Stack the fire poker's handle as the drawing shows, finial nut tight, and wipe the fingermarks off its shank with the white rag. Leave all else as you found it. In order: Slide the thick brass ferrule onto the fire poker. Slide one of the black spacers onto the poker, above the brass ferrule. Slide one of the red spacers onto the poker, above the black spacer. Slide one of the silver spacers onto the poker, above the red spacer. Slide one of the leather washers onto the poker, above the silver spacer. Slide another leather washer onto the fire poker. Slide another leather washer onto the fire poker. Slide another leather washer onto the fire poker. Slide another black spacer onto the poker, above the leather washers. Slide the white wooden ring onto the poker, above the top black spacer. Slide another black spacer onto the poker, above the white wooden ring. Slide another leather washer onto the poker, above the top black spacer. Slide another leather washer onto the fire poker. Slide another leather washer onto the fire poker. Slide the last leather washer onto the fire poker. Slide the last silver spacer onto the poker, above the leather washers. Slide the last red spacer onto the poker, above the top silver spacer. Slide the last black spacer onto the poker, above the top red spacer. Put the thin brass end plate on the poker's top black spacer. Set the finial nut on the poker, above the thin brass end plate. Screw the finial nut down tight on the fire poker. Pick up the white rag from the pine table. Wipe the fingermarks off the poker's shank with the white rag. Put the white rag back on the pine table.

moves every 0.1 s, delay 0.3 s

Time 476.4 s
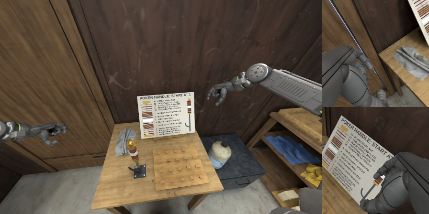C539 R566578363470594484456501590028t513511605i512568605m505536562r492534555l482533550e617547280 L385604326534594498494500400026t513487591i513434591m506463563r492467555l482467550e370556229

R500523500e499522502 L500522500e500523502
R500529500e500527501 L500529500e500527502
R500531499e500528500 L500531499e500527502
R501529498e500527500 L501530498e500527501
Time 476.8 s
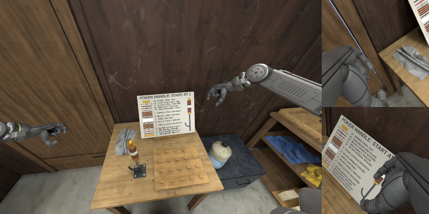C539 R566578363470594485456500590028t513511605i512568605m505536562r492534555l482533550e617547280 L385604326534594498494500400026t513487591i513434591m506463563r492467555l482467550e370556230

R501528498e500527501 L501527498e500527501
R500524498e499525501 L501524498e500526501
R500526499e499526501 L500526499e500527502
R500528499e499528501 L500527500e500529502
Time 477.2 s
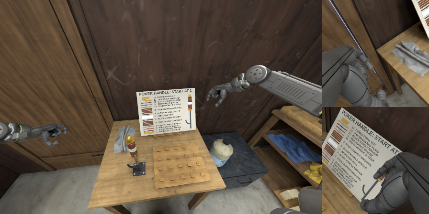C539 R566580363470594485456501590028t513511605i512568605m505536562r492534555l482533550e617548280 L385606326534594498494500400026t513487591i513434591m506463563r492467555l482467550e370556230

R500529499e499530501 L500530499e500530502
R500530499e499531501 L500530499e500531501
R500529499e499531501 L500529499e500531501
R500529499e499530501 L500528499e500531501
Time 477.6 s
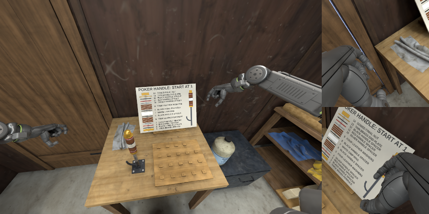C539 R566580363470594485456500590028t513511605i512568605m505536562r492534555l482533550e617548280 L385606326534594498494500400026t513487591i513434591m506463563r492467555l482467550e370556230

R500525499e499529502 L500525499e500530501
R500519499e499524502 L500519499e500525501
R500511499 L500512499
hold
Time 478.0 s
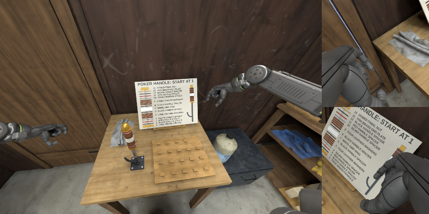C539 R566580363470594485456501590028t513511605i512568605m505536562r492534555l482533550e617548280 L385606326534594498494500400026t513487591i513434591m506463563r492467555l482467550e370556230

hold
R501501498
L501500499
hold
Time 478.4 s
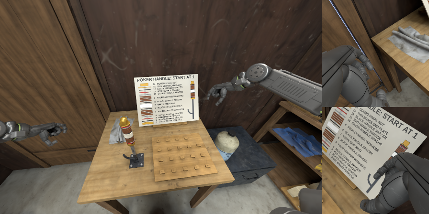C539 R566578363470594485456500590028t513511605i512568605m505536562r492534555l482533550e617548280 L385604326534594498494500400026t513487591i513434591m506463563r492467555l482467550e370556230

R500500499
hold
Lt500501502i500498503m500500502
Lt501506509i501491510m499497516
Lt501515513i503483513m498483534
Lt501520510i505482509m499455538
Lt501517503i505488502m500455524
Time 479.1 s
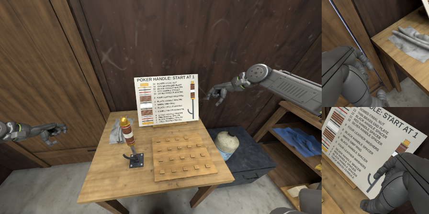C539 R566579363470594485456500590028t513511605i512568605m505536562r492534555l482533550e617548280 L385605326534594498494500400026t513487591i513434592m506463563r492467555l482467550e370556230

Lt498509500i504495500m502466508
Lm501484500
hold
hold
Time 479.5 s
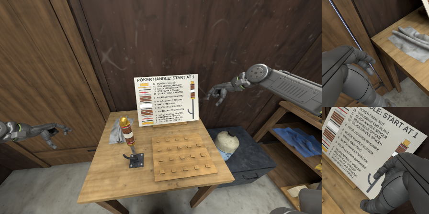C539 R566579363470594485456501590028t513511605i512568605m505536562r492534555l482533550e617548280 L385605326534594498494500400075t515507604i518413605m504426605r492467555l482467550e370556230

hold
L500499499
L501499500t500492501i500504500m500504500
L504500503500502501500t500491501i500509500m500510500
L511502508501505501500t500492501i500510500m500512500
L520505517501509503500t500494500m500506500
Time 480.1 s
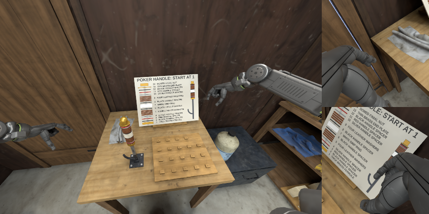C539 R566579363470594485456501590028t513511605i512568605m505536562r492534555l482533550e617548280 L385605326534594498494500400081t512510603i520413605m505410605r492467555l482467550e370556230

L530508525502513504500t500495500m500505500
L538510533503517505500m500502500r500499500
L544511538503520505500t500499500m501500500
L547512541503522506500m501501500
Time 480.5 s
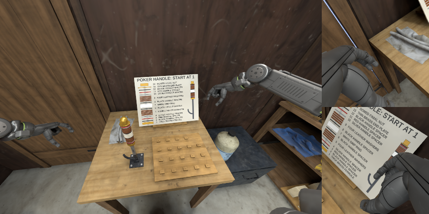C539 R566579363470594485456500590028t513511605i512568605m505536562r492534555l482533550e617548280 L388605328533594497490500401065t513500605i520424606m505421605r492467555l482467550e370556233

L549512542504522506500e522506558
L549512542504522506500
L549512542504522506500
L549512541504522506500
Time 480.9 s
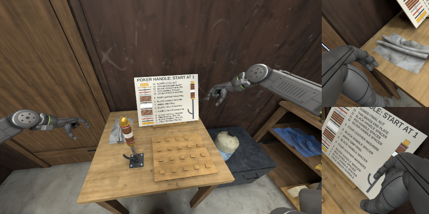C539 R566579363470594485456501590028t513511605i512568605m505536562r492534555l482533550e617548280 L401609340526596493469501405061t513497604i520424605m506423605r492466555l482467550e374559248

L549513541504522507500
L548513540504521506500
L546514538504520506500
L539515532503517505500
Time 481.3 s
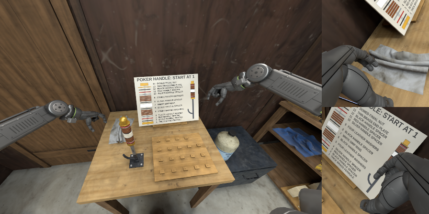C539 R566578363470594485456500590028t513511605i512568605m505536562r492534555l482533550e617548280 L416613353518598491447502415061t513497604i520424605m506424605r492466555l482467550e383561266

L530515524503513504500
L519514514502508503500
L510511507
L504506502501502501500
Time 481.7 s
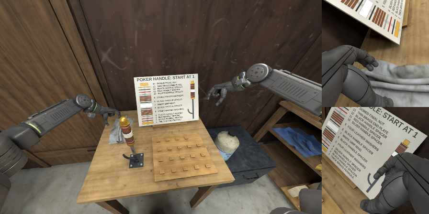C539 R566578363470594485456501590028t513511605i512568605m505536562r492534555l482533550e617548280 L430617366510599491429501430061t513497604i520424605m506424605r492466555l482467550e399565282

hold
L500501499
hold
hold
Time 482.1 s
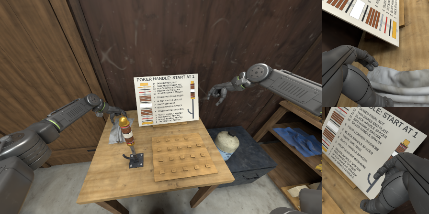C539 R566578362470594485456500590028t513511605i512568605m505536562r492534555l482533550e617548280 L435621370507599492424500435061t513497604i520424605m506424605r492466555l482467550e406567287

hold
hold
hold
L498499498
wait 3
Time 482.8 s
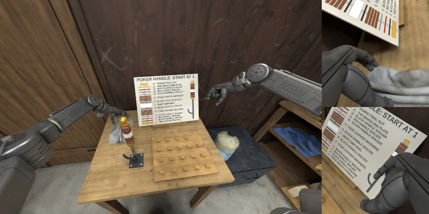C539 R566578363470594485456500590028t513511605i512568605m505536562r492534555l482533550e617548280 L435622370507599492424500435061t513497604i520424605m506424605r492466555l482467550e407568287

L499502498
L499506498
L499513498e506504504
L500519498
L500523498
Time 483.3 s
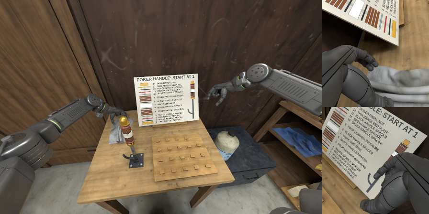C539 R566578363470594485456500590028t513511605i512568605m505536562r492534555l482533550e617548280 L435622370507599492424500435061t513497604i520424605m506424605r492466555l482467550e407568287

L499524498
L499522498
L500520498
L500516499
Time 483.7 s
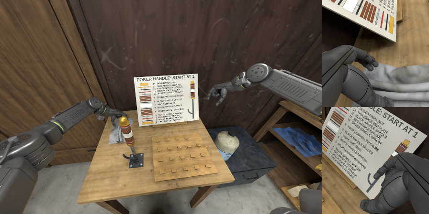C539 R566578363470594485456500590028t513511605i512568605m505536562r492534555l482533550e617548280 L435627370507599492424500435061t513497604i520424605m506424605r492466555l482467550e408569288

L500513498
L499509498
L500505498
hold
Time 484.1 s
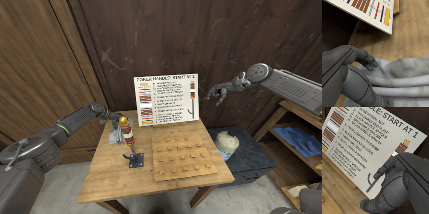C539 R566578363470594485456500590028t513511605i512568605m505536562r492534555l482533550e617548280 L435634370507599492424500435061t513497604i520424605m506424605r492466555l482467550e411573288

hold
L499500498
Lm499500500
hold
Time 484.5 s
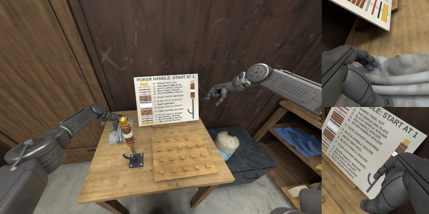C539 R566578363470594485456500590028t513511605i512568605m505536562r492534555l482533550e617548280 L435637370507599492424500435061t513497604i520424605m506424605r492466555l482467550e412575288

hold
Lt500495500i500505500m500505500
hold
Lt500495500i500505500m500505500
Lt500495500i500505500m500505500
Lt500495500i500505500m500505500
Lt500496500i500505500m500505500
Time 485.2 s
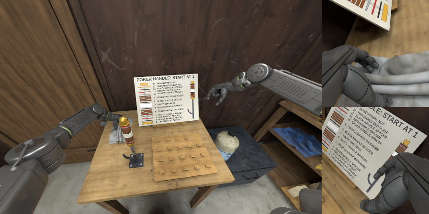C539 R566578363470594485456500590028t513511605i512568605m505536562r492534555l482533550e617548280 L435637370507599492424500435053t513493604i520428605m505427605r492466555l482467550e412575288

Lt500496500i500505500m500505500
Lt500496500i500505500m500505500
Lt500496500i500505500m500504500
Lt500496500i500505500m500504500
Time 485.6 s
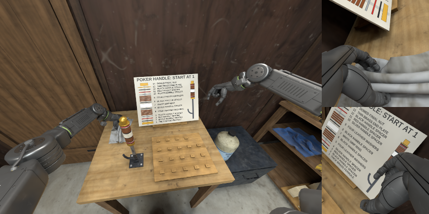C539 R566578363470594485456500590028t513511605i512568605m505536562r492534555l482533550e617548280 L435637370507599492424500435042t513488604i520434605m505433605r492466555l482467550e412575288

Lt500496500i500505500m500504500
Lt500496500i500505500m500504501
Lt500496500i500505500m500504501
Lt500496500i500505500m500504500
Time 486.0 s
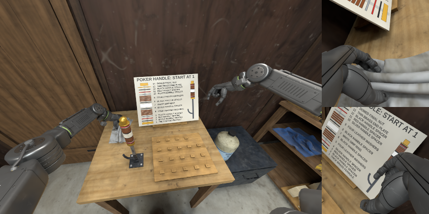C539 R566578363470594485456500590028t513511605i512568605m505536562r492534555l482533550e617548280 L435637370507599492424500435032t513484604i520441605m505438605r492466555l482467550e412575288

Lt500496500i500505500m500505500
Lt500495500i500506500m500505500
Lt500495500i500506500m500505500
Lt500495500i500506500m500505500
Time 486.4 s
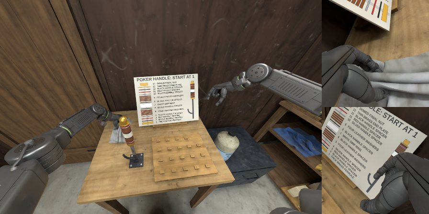C539 R566578363470594485456500590028t513511605i512568605m505536562r492534555l482533550e617548280 L435637370507599492424500435022t513479605i520447606m505443605r492466555l482467550e412575289

Lt499495500i500506500m500505500
Lt499495500i500506499m500505500
Lt500495499i500507498m500505500
Lt500494499i500506498m500505500
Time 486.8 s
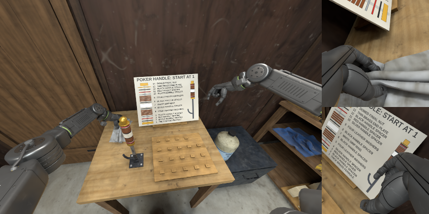C539 R566578363470594485456500590028t513511605i512568605m505536562r492534555l482533550e617548280 L435637370507599492424500435010t513474605i520454606m505449605r492466555l482467550e412575288

Lt500494500m500505500
Lm500505500
Lm500505500
Lt501498499m500506500
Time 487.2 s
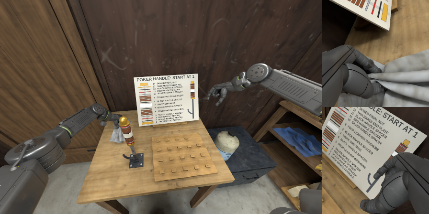C539 R566578363470594485456500590028t513511605i512568605m505536562r492534555l482533550e617548280 L435637370507599492424500435001t512471605i521459605m505455605r492466555l482467550e412575289

Lt501487496i498503499m499504498
Lt503473489i496509496m498510493r500500498l500499498
Lt505462481i494515493m498514490l501500498
Lt505461478i493517491m497516489r500500498l501500498
L500499498r500500498l501500498
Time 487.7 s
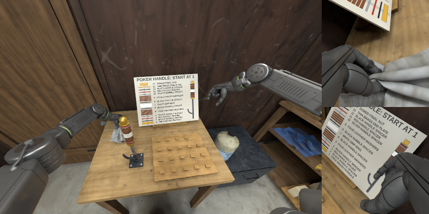C539 R566578363470594485456500590028t513511605i512568605m505536562r492534555l482533550e617548280 L435636370507599492424500435000t512471606i521459605m506459606r492466555l482467550e412575289

L500496499m497517489r500500498
L500490499r500500498l500500498
L500483499r500500498l500500498
L500473498r500500498
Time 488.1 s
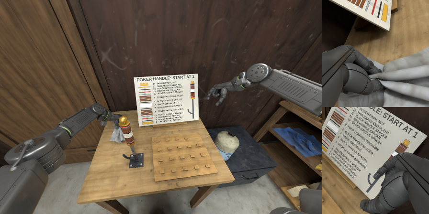C539 R566578363470594485456500590028t513511605i512568605m505536562r492534555l482533550e617548280 L435637370507599492424500435000t512468605i521459605m506458606r492466553l483467547e412575289

L500463498r500500498l500499498
L499454497r500499498
L499448497501500500500e485472496
L498449495504499501500r500499499l500499499e479471491
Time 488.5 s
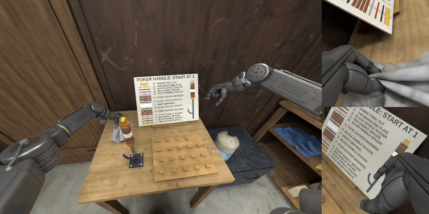C539 R566578362470594484456501590028t513511605i512568605m505536562r492534555l482533550e617548280 L435632370507599492424500435000t512468605i521459605m506458606r492466550l482467545e410573288

L497454491508498502500r500499499
L496464485514497503500
L494475479520496504500
L493483474524495505500r499499499
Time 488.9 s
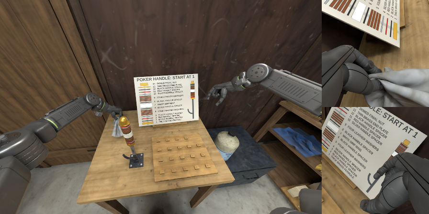C539 R566578362470594484456500590028t513511605i512568605m505536562r492534555l482533550e617548280 L435617370506600494424500435000t512468605i521459605m506458606r492465548l482466543e404564286

L493487472527495506500
L493489471528495506500
L494490470529495506500
L496491470529495506500
